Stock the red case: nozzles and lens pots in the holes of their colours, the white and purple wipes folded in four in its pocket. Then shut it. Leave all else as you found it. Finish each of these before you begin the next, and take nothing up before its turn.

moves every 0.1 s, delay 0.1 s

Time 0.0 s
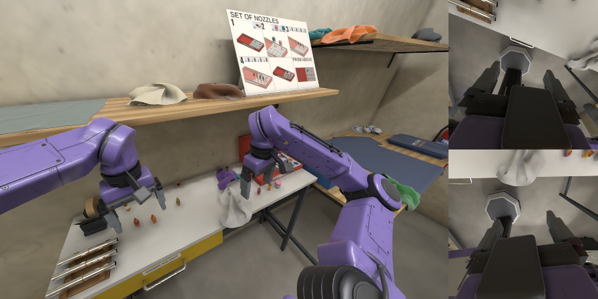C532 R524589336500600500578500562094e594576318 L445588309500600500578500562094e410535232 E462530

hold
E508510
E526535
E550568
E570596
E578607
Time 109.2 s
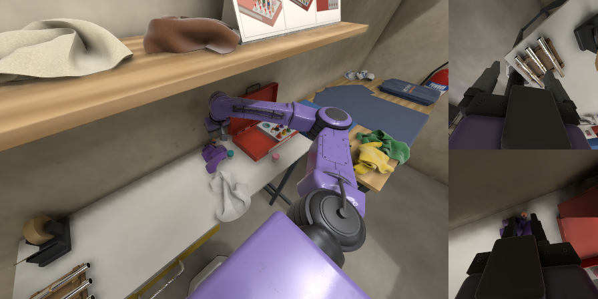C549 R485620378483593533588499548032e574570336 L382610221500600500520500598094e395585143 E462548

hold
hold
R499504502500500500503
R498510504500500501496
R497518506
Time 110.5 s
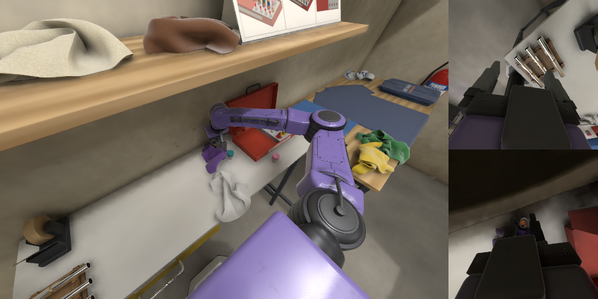C549 R484632381482593533587500549028e573573336 L382610221500600500520500598094e395585143 E462548

R500500500500500500472
hold
hold
R500500500
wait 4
R501488499
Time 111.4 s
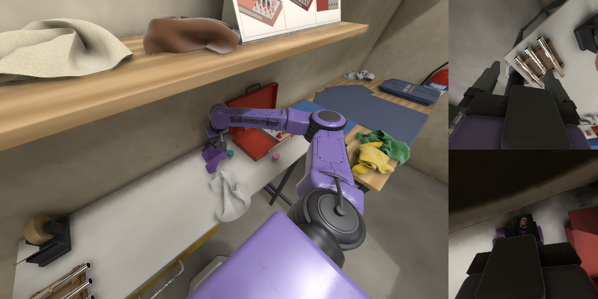C549 R484632381482593533587500549016e573573336 L382610221500600500520500598094e395585143 E462548

R504475496e507497497
R508457492e512493494
R514450487e515492492
R525454480
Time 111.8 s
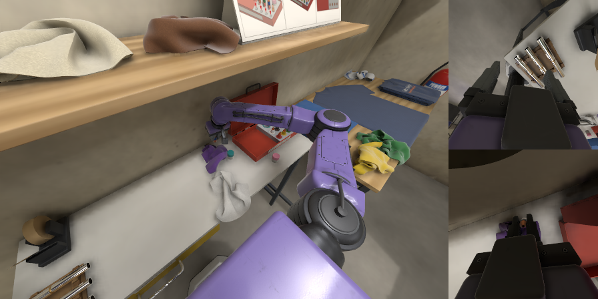C549 R486623379481593533587500549016e575572335 L382610221500600500520500598094e395585143 E462548

R537467473499499500500
R547482468
R553490469499498500500
R557496478
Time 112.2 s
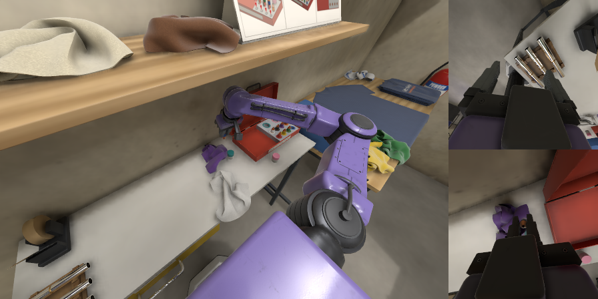C549 R499611370480592533587501550016e587571328 L382610221500600500520500598094e395585143 E462548

R560498490500498499500
R560499506500498499500
R560500518
R558501527499498499500e520505470
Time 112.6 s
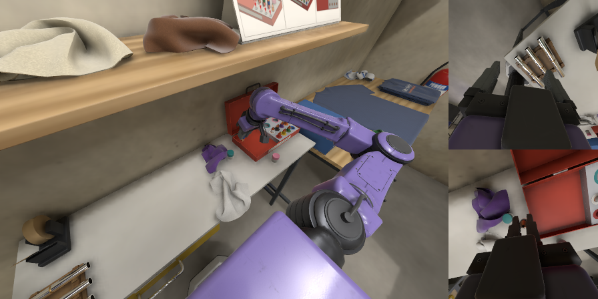C549 R519610368480592532585500552016e602575313 L382610221500600500520500598094e395585143 E462548

R557501531e514503476
R556501531500498500500e511504479
R556501531
R556501530500499500500
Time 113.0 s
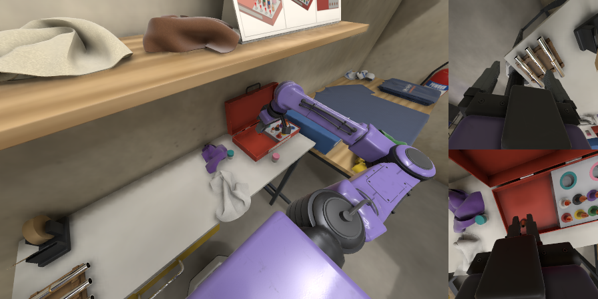C549 R539610378479593531584501554016e608577304 L382610221500600500520500598094e395585143 E462548

R556500531500499499500
R556500531500498499500
R555500531
R555501531501498500500
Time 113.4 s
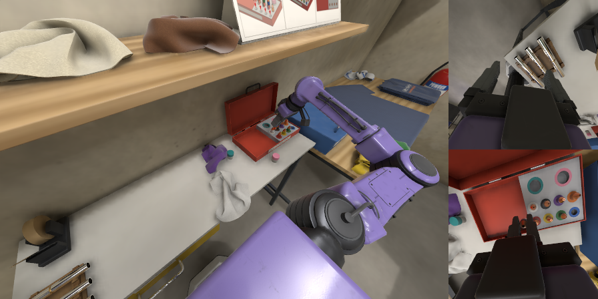C549 R559611390478593530583501556016e609579301 L382610221500600500520500598094e395585143 E462548

R555501531
R556502531501499499500
R553504529501499499500
R542516523
